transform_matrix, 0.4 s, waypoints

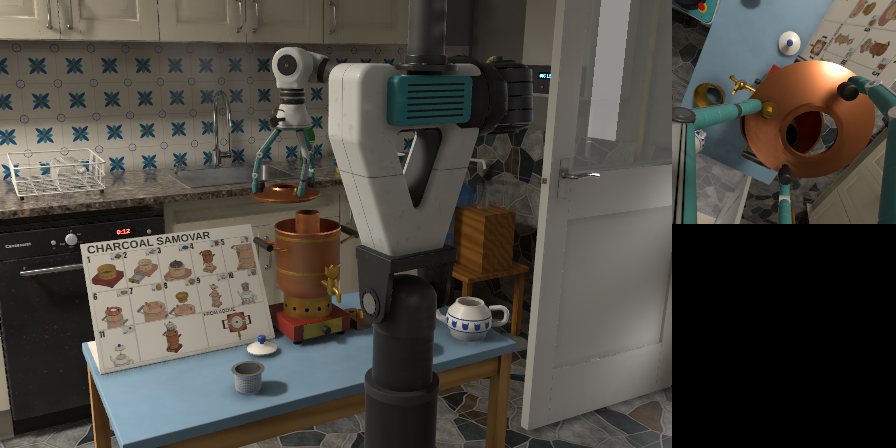R 602 -133 381, 0 0 -100, 100 -4 0, 126, tips 0 -37 199, 77 43 200, -72 43 200. Base. Camera -770 621 698, 82 -52 -25, -54 -84 1
matrix: 0.040 0.999 0.000 0.602 0.999 -0.040 0.004 -0.133 0.004 0.000 -1.000 0.381; gripper: 0.126; thumb: 0.000 -0.037 0.199; index: 0.077 0.043 0.200; middle: -0.072 0.043 0.200
base: 0.000 0.000 0.000

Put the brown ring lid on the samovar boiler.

matrix: 0.039 0.999 -0.001 0.588 0.999 -0.039 0.001 -0.184 0.001 -0.001 -1.000 0.337; gripper: 0.111; thumb: 0.000 -0.022 0.196; index: 0.055 0.032 0.204; middle: -0.050 0.032 0.204
